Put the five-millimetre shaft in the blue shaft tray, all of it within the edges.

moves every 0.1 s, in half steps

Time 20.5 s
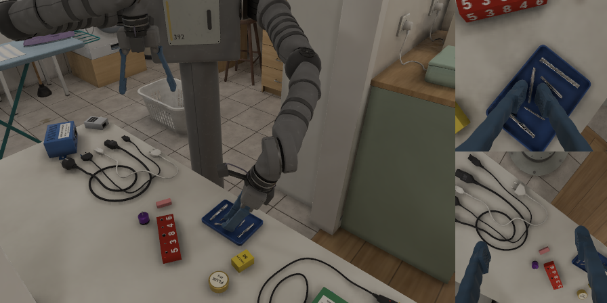C535 R441605471500600500600500506124e360557482 L494668404456589508518500598013e548592476

L500490500
L501470502
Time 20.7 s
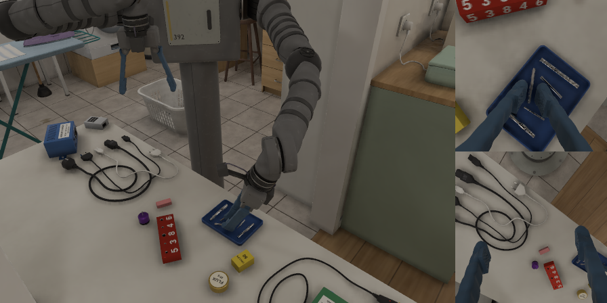C535 R441605471500600500600500506124e360557482 L494667404456589508518500598013e548592476

L506438500
L514406497
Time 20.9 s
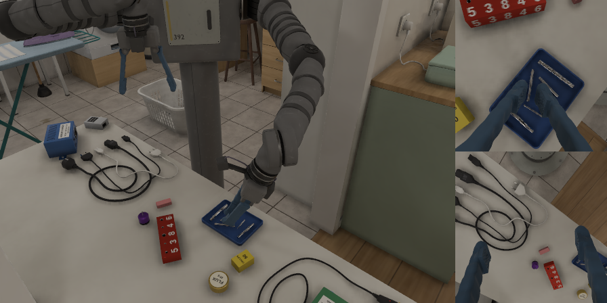C535 R441605471500600500600500506124e360557482 L495662404456589508518500598013e551590476

L523388494
L530384493e532446499
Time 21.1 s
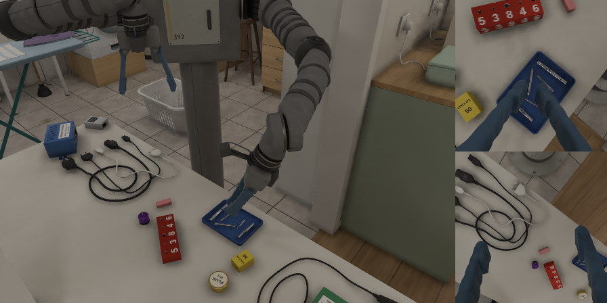C535 R441605471500600500600500506124e360557482 L497651403456589508518500598013e554585476

L528408494
L518446498
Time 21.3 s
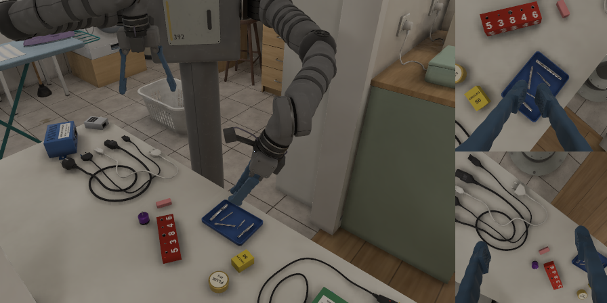C535 R441604471500600500600500506124e360557482 L499643403456589508518500598013e557581476

hold
hold
